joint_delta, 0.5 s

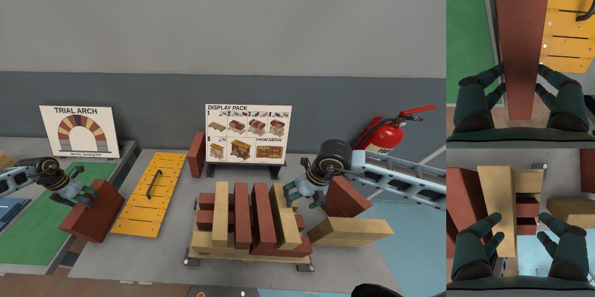R joints 78 81 -88 132 -98 84 -32, 351 -281 292, 0 0 -100, -11 -99 0, 58, tips 19 -37 131, 19 37 131, -19 37 131, -19 -37 131. L joints 89 72 -117 70 -80 63 -100, 449 540 195, 0 0 -100, -11 -99 0, 44, tips 19 30 130, 19 -30 131, -19 -30 131, -19 30 131. Torso joints 757. Base. Camera 134 -4 779, 70 -5 -71, -7 -100 0

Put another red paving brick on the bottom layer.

R472579513301534453147501t500500500i500501500m500500500r500499500 L549548509620439541586484t500468487i500544477m500545477r500454476 B500500500
